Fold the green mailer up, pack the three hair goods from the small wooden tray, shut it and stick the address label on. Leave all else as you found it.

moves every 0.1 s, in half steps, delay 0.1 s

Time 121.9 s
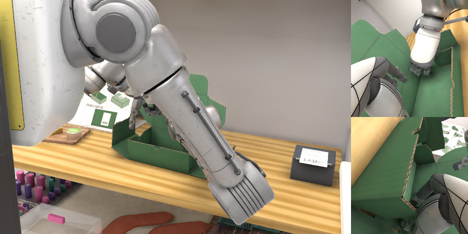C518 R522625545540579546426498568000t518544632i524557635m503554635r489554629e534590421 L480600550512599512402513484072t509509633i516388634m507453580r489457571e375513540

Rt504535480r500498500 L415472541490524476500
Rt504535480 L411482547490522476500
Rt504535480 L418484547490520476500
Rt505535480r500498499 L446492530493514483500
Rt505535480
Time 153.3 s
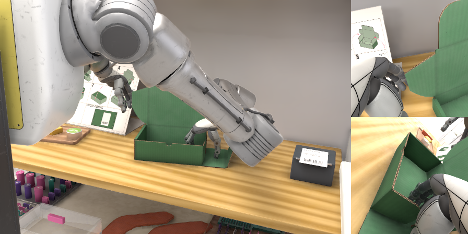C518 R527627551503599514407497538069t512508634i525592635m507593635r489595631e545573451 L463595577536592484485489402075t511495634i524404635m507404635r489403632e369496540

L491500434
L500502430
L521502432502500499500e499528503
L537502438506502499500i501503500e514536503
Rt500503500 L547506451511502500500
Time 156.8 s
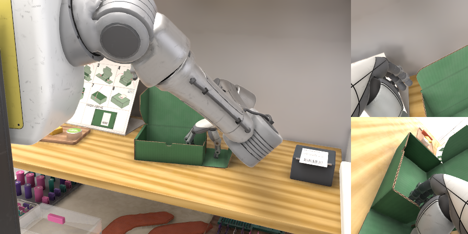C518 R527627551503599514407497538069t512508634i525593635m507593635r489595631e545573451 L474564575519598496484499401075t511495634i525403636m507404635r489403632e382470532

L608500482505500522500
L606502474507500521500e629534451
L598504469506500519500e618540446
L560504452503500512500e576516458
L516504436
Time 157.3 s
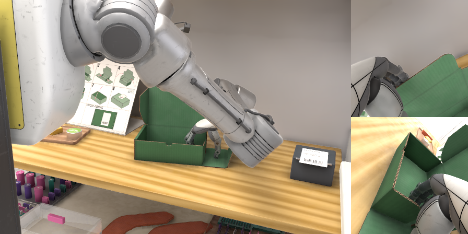C518 R528627551503599514407497538069t512508634i525593635m507593635r489595631e545574451 L499564570501600499484499401075t511495634i525403636m507404635r489403632e414475521

L488500431
L483502431
L487508436
L491516439e508486488
L492520440e510492489
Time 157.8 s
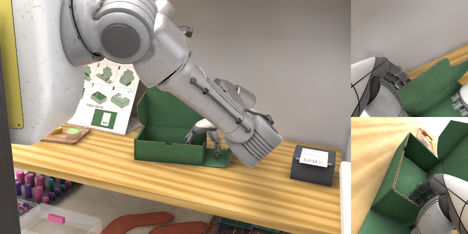C518 R527627551503599514407497538069t512508634i525593635m507593635r489595631e545573451 L497565553501600500485500401076t511495634i525403635m507403635r489403632e416469516

L491520443e503506501
L492524447e497522512
L494530455i501503500e501526513
L494538461m500504500
L495544469i500506500m500506500r500501500
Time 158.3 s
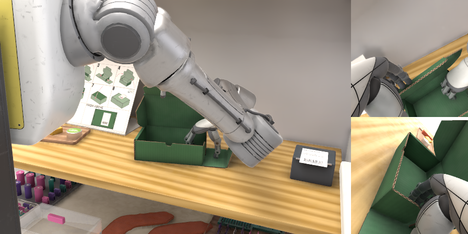C518 R527627551503599514407497538069t512508634i525593635m507593635r489595631e545573451 L496571540501600501485501401080t511495634i525400635m507398635r489402632e416470517

L498552479i500506500m500509500
L498554490i500505500m500511500
L498550501i500501500m500510500
L498542510i500498500
L499532513m500499500e508526503
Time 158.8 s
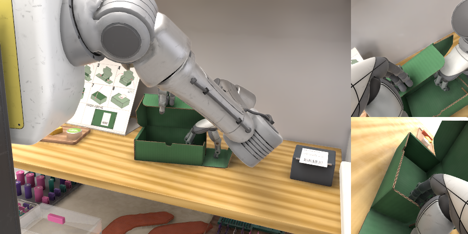C518 R528627551503599515407497537069t512508634i525593635m507593635r489595631e545573451 L495582537500600501484501401072t511495634i525406635m507408635r489403632e419477518

L500520509i499498501m500496501
L496482480i499498501
L490448452m500497500
L490452456i500499500
hold
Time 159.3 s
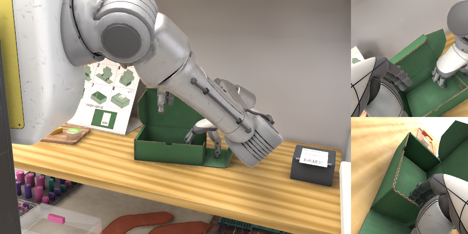C518 R528627551503599514407497538069t512508634i525593635m507593635r489595631e545573451 L494579532501600500484500401075t511495634i524403636m507404635r489403632e419476517

Li500500499
hold
hold
hold
R498500496 L493508505503514503500t501497500i500505500m500504500r500503500
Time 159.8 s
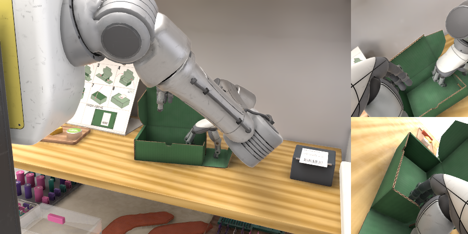C518 R528627551503599514407497538069t512508634i525593635m507593635r489595631e545573451 L494578531500600500484500401075t511495634i524403635m507403635r489403632e419473516

R498482496t500502500i500498500m500498500r500498500 L490520511506530504500t500495500m500502500r500504500e490508511
R499462498t501505500i500494500m500495500r500495500 L486526513506538504500t501480499i500512500m500506500e483510516
R497448499t501508500i500491500m500491500r500492500 L484524509506538504500t500498500i500501500m500502500e480512520
R496444495t502511500i500490500m500490500r500490500 L483522507506536504500
R497448497t502511500i500489500m500489500r500489500 L483526507506536504500e470534532
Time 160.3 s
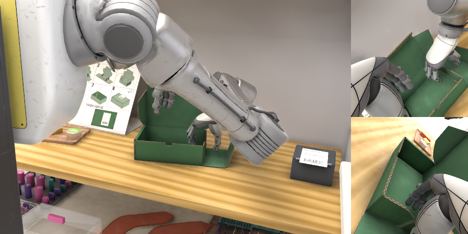C518 R528620551504599514407498538056t513515634i525586636m507587635r489589631e547572450 L492583534497600505459503409059t513484634i524411635m507408635r489407632e416475519

R501452497t501509500i500495500m500495500r500490500 L488528512506538504500e460546539
R504454498498502501500t500502500i500495500m500495500r500495500 L490530517506538504500e463546536
R515460494497502503500t500502500i500497500m500497500r500496500 L493530518504536505500e466548532
R526466491495504504500t500505499i500495499 L495528518506536504500e465548530
R536478487496506506500t502523494i499486497m500493498 L496528517506536504500e470550526
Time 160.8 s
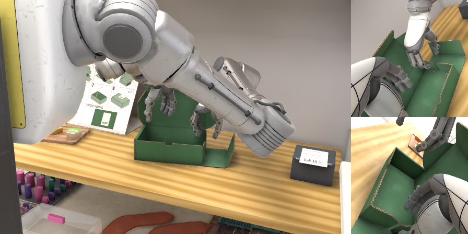C518 R530608550503599513408497539037t514524634i525577636m507577635r489577631e550567450 L490591538495599511431505428066t512490634i524408635m507408635r489407632e407483527

R539484485496506506500t500500501i501500500m500499500 L498530520507536506500e473550523
R543490484494506507500t500505500i500498500m500497500 L500532524507536506500e474550520
R544492485494506507500t498489503i500507502m500503501 L503534527507536506500e482548514
R544492485494506507500t499494501 L504536529509536505500e491540508
R544490485494506507500 L504544529509536505500
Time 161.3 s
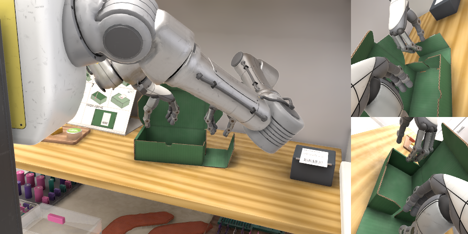C518 R541605547497600508411494544028t515530634i525573635m507575635r489576631e554564448 L491599545494598519411504454066t512490634i524408635m507408635r489407632e401495532

R544490485494506507500 L506560528507534506500
R539492485494506507500 L506578530504530505500
R525500491 L505592526503518501500
R507510497 L500596520502508499500e505602491
R495530498 L497576508
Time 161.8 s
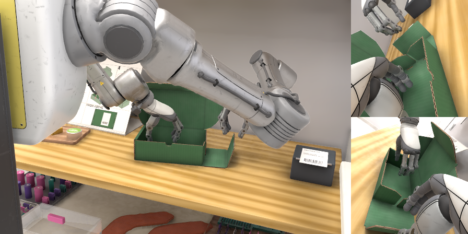C518 R550605544492600505413491548034t514526634i524575636m507576635r489576631e556560448 L493618553495597525403501477066t512490634i524408635m507408635r489407632e401511533

R495544498t501503500i500497500m500498500r500498500 L498544501
R494544496t501506500i500494500m500495500r500495500 L499524498
R490532498t501506500i500493500r500495500 L498518496
R489528500t501505500i500493500m500495500r500495500 L497520497i501499501
R492526501t501504500i500493500m500495500r500495500 L496522500
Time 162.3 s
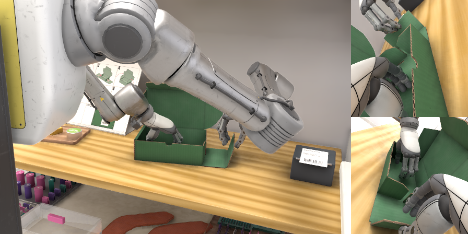C518 R549614544492600505413491548023t515531634i524569636m507572635r489572631e554564448 L493627554497597526403503478066t512490634i523409635m507408635r489407632e401523532

R494518502t501504500i500493500m500495500r500495500 L496522500i502498501
Rt501504500i500493499m500495500r500495500 Li503497501
Rt501505500i500493499m500495500r500495500 Lt500499500
Rt500499500i500494500m500495500r500495500 Li503496501
Rt500499500i500495500m500495500r500495500 Li504495501
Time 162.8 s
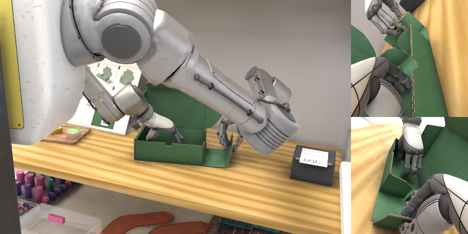C518 R548617544493600505413491548009t516536635i524559635m507564635r489564632e552565449 L493627554498597526403504477066t512491634i523410635m507408635r489407632e400525531

Rm500495500r500499500
Rm500495500 Lt500498501
Rm500495500 L495524498i504494501
Rt501511497i499495498m500498499r500498499
R500500500t503527490i497487494m499495496r500496498 Li504493501
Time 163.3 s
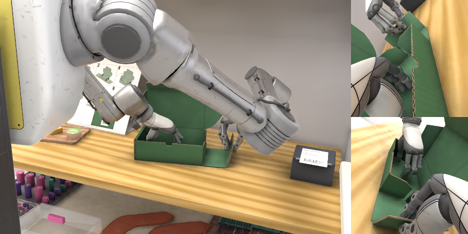C518 R548617544493600505413491548006t516534635i524555635m507557636r489563632e552565449 L493627554498597526403504477066t512491634i524410635m507408635r489407632e400525531

Rt505538482i496481490m499492494r500494498
R501502502t505540479i496481489m499489493r500492497
Rt505540478i496480488m499488493 Lt500499500i505492500
Rt505540479i496481489
Rt505540479 Li505491499
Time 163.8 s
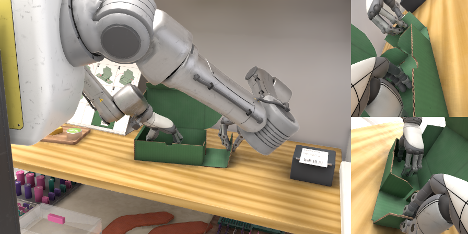C518 R548617544493600505412491548000t517539633i524550633m505557634r489563631e552565450 L493627554498597526403504477065t512490634i524410636m507408635r489407632e400525532

Rt505540478 Lt500499499i505491500
R497496503t505540478
R491490504t504540478
R487480506t504540479r500492497 Li505491500
R488472503t504540479 Li505490500
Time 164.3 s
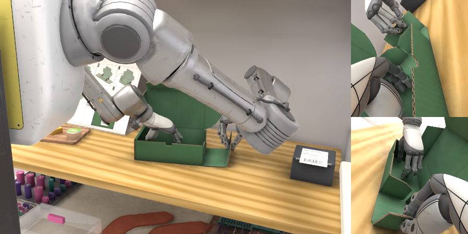C518 R547616544493600505412491547000t517539633i524550633m504557634r489563631e552565450 L493627554498597526403505477066t512490633i525409635m507408635r489407632e400525532

R486462504t504540479
R480456504t504540479 Lt500499501
R470454506t504540479m501488494r500491496 Li505489500
R465456509t503540479
R460462509t503539479
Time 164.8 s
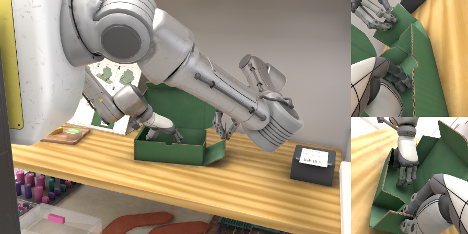C518 R542606545493600504412492547000t517539633i524550633m505557635r489563632e554563449 L493627554498597526403504477065t512490634i525409635m507408635r489407632e400525532

R458470509t503539479 Li504489500
R462478508t501521492i498490495m500494497r500495498 Li504488500
R460480509t500502500i500502501m500502501r500501501
R468484507i500503501m500503501r500503501 Li505486500
R478488505t501506498i501505501m500505501r500505501
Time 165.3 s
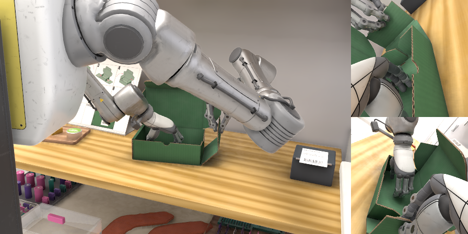C518 R535601546493600504413492548006t515528636i524547632m505555634r489561631e554563449 L493627554498597526403504477069t512492634i525406635m507408635r489407632e399525532

Rt502511497i500504500 Lt500496500i501499500m500501500
Ri500503500m500503500r500503500 Lt500491500i500506500m500503500
R500486500t502513496i500506501m500506500r500505500 Lt500487499i499510500m500504500
R508468499t502512497i501514502m500509501r500507500 Lt501488500m500502500
R514452498t502511497i501515502m501509501 Lt500490500i500507501
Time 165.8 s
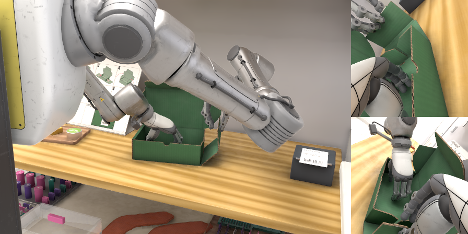C518 R534599546493600505413491548016t514525635i524554633m505562634r489568632e554563449 L493627554497597526403503478066t512490634i524406635m507411635r489407632e400524532

R518448497r500502500 Lt500493500i501506501m500499500
R518460497502504506500t499497501i500507501m501504500r500501500 Lt500496500m500498500
R515482495509510516500t498491502i500507501m501506500r500504500 Lt500497500i501506500
R510502493515512524500t498488501i500509500m500509500r500508500 Lt500498500i501505500
R508506492516514528500t498488500i500511500m500510500r500510500 Lt500498500m500499500
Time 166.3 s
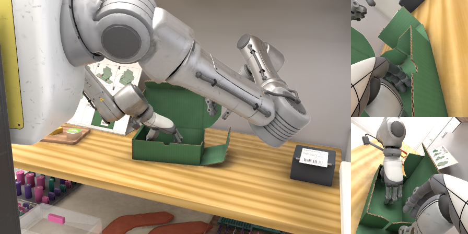C518 R538590545486599509416483551027t515529634i525572636m506572635r489574632e557560447 L493627554497597526403503478066t512490634i524405635m507409635r489407632e401524531

R506504493514512522500t498488500i500512500m500511500r500511500 Lt500498500
Rt498488500i500512500m500511500r500511500 Lt500498500
Rt498488500i500511500m500511500r500511500 Li501503501
Rt498489500i500511500m500511500r500511500 Lt500499500
Rt498489500i500511500m500511500r500511500
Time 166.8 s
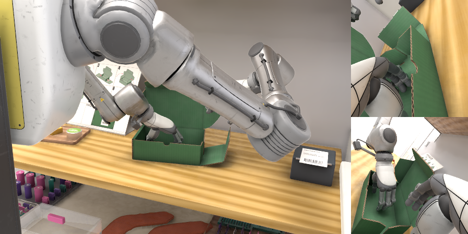C518 R538591545475595518422469555063t512510634i525589635m506589635r489591632e555565441 L493627554497597526403503478067t512490634i524405635m507409635r489407632e401524531

Rt498489500i500511500m500511500r500511500
Rt498489500i500511500m500511500r500511500 Lm500499500
Rt498489499i500511500m500511500r500511499
Rt499492499i500511499m500511500r500510499
hold
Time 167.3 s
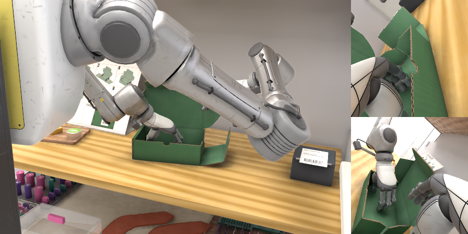C518 R539591545475595518422469555098t509493634i525608636m506607636r489608631e555565441 L493627554498597526403504478067t512490634i524405635m507408635r489407632e401525531

hold
R499506503501500502500
R502534510507502512500
R503566518513502520500
R504586520517502525500
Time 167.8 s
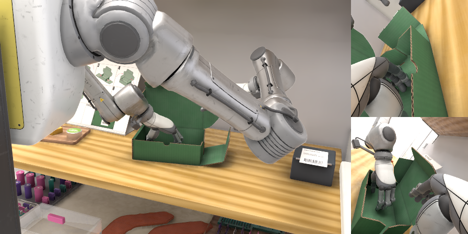C518 R539595546470593521424463554104t509490633i525613635m506612635r489613631e554567441 L493627554498597526403504478067t512490634i524405635m507408635r489407632e401525531

R503590518520502526500
R498592512519502524500
R489588505516500521500
R475558502509500511500
R466522506
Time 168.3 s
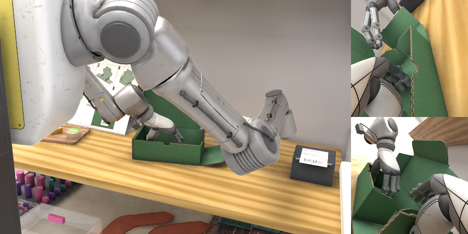C518 R537617550451580535435440547104t509490633i525613635m506612635r489613631e543578447 L493627554498597526403504478067t512490634i524406635m507408635r489407632e400525531

R467494505500500500500
R475484502502500504500
R480474500504498509500
R481466497507494512500t501507502
R477460497509494516500t501508503
